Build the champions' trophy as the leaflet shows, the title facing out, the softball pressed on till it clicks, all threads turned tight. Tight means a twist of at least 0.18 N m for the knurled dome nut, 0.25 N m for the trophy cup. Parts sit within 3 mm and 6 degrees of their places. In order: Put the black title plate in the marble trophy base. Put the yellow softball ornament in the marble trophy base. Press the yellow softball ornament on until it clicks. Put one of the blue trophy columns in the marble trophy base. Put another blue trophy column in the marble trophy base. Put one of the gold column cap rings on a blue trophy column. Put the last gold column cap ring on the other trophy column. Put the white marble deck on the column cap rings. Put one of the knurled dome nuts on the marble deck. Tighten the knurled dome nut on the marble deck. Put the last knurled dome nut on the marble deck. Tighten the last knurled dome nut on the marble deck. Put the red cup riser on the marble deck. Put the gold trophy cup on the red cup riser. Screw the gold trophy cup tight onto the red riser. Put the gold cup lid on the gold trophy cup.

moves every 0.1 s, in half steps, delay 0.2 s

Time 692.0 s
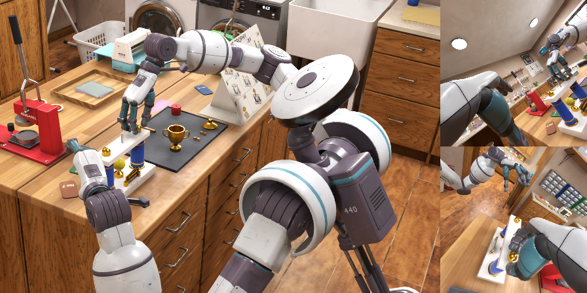C530 R454723658499600501456500410032t521532653i534584655m509584654e555701732 L429713568463566565533575443119t521514652i530370654m506370654e495795477

R499504496499452496500t500507500i500493500m500493500e452504468
Ri500490500m500491500
R504500501t500504500i500495500m500495500
R502500500t500504500i499496500m500495500
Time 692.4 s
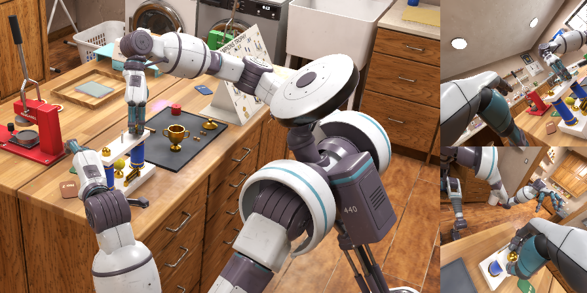C530 R453724658499600499504500400022t522537653i534579655m509579655e545704726 L428713568463566565533575443119t521514652i530370654m506370654e495795477

Rt501510497i499496498m500495497
Rt502522492i498489496m500489495
Rt503528489i498487495m499487493
Rt502521493i498491497m499490496
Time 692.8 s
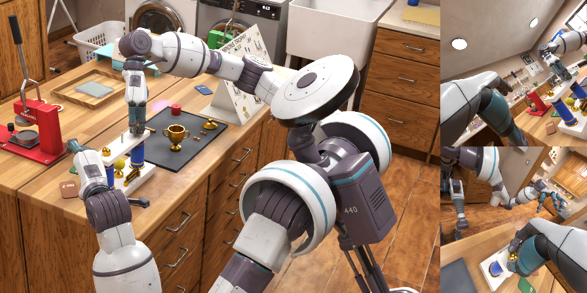C530 R454724658500600500504500400015t522540653i534575654m509576654e545704726 L429713568463566565533575443119t521514652i530370654m506370654e495795477

R500498498502520500500i498490497
R500498498502564500500m500490496
R502498500500596500500t502524491i498489496m500489495e581474549
R502498500498600502500t501522492i498490496m500490495
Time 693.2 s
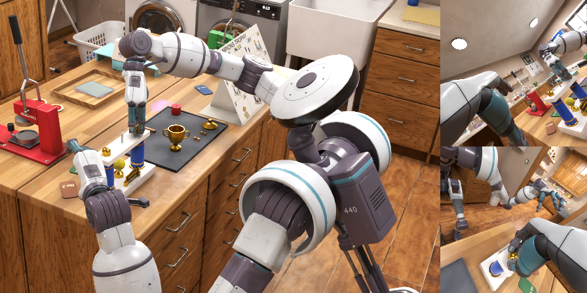C530 R454724658500600501493501400014t522541653i534574654m508575654e549703729 L429713568463566565533575443119t521514652i530370654m506370654e495795477

R502498500499594504500t501524491i498489496m500489495e576450534
R502498498499588504500t502527489i497487495m500487494
R500496498499584504500t502530488i497486495m499486494e551436510
R500496498500582502500
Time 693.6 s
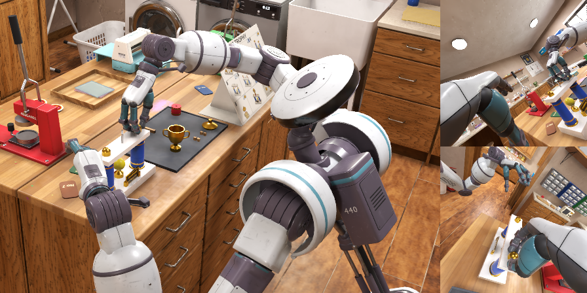C530 R454724657501600501429501429013t522541652i534574654m509575654e564693736 L429713568463566565533575443119t521514652i530370654m506370654e495795477

R500496498500582502500e520426487
R498496500500582502500t503528489e503440482
R498496500500584502500e473484481
R498496500500590500500t503527490i498487496m500487494e441518476
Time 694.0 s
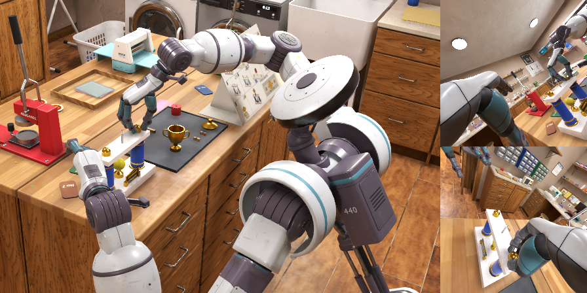C530 R454725657501600500402501482013t521541652i534574654m508575654e569680734 L429713568463566565533575443119t521514652i530370654m506370654e495795477

R498496500502598500500
R498496498502606500500t502526490
R498496498502612498500t501525491i497489496m500488495e417446424
R498496498502614498500t501524491m500489495e415444413
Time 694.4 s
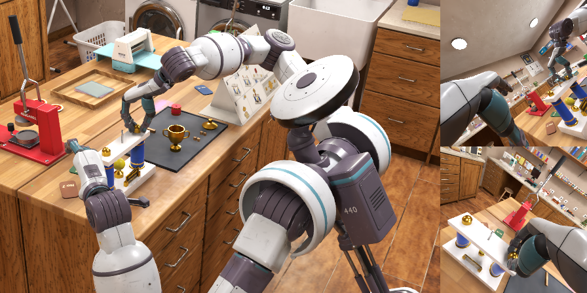C530 R454725657500600498412501547013t522541652i534574654m509575654e556678727 L429713568463566565533575443119t521514652i530370654m506370654e495795477

R498496498503614496500t501523492i498490496e425418397
R498496500503614496500t502522492i498490496e436412391
R498496500502608498500t501517495i498493498m499492497e445428398
R500496500502570498500t500506499i499498500m500497499
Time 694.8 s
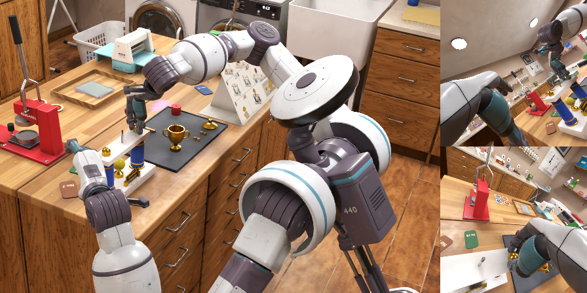C530 R454725657499600498475502597013t521541652i534574654m509575654e542664708 L429713568463566565533575443119t521514652i530370654m506370654e495795477

Rt500499500i499500500m500500499
R502496500500504498500i500500499m500500499
R502494500500492498500i500501500m500501500
R502494498500454498500t501500499i500501500m500501500e529490523
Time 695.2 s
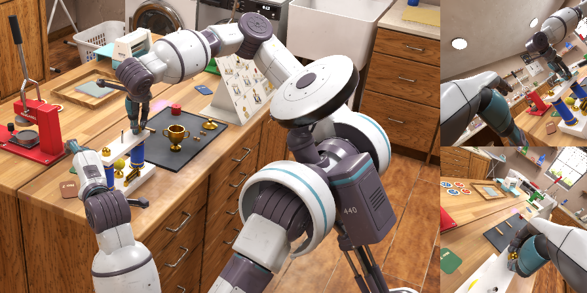C530 R453724657499600500516501599017t521539653i534575655m509577654e537660700 L429713568463566565533575443119t521514652i530370654m506370654e495795477

R502496498500412498500t500499499i500503500m500503500
R504498501500390500500t500494500i500508500m500506500e575510577
R504500503500384502500i500508500m500507500
R504500503498384502500i500505500m500504500e586544593
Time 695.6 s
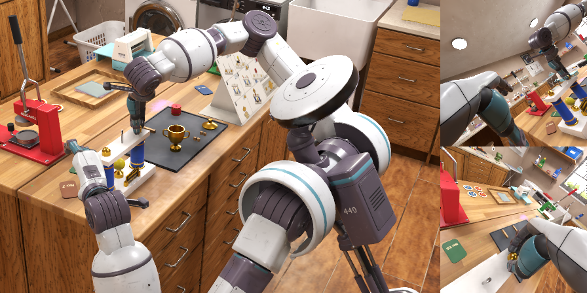C530 R453724656501600500475500597021t521538652i534578655m509580654e546660709 L429713567463566565533575443119t521514652i530370654m506370654e495796477

R502500500498386500500i500501500m501500500
R502500500498392502500i500499500m500499500e571564576
R502502502498400502500m500499500
R501502504498406502500e548568554
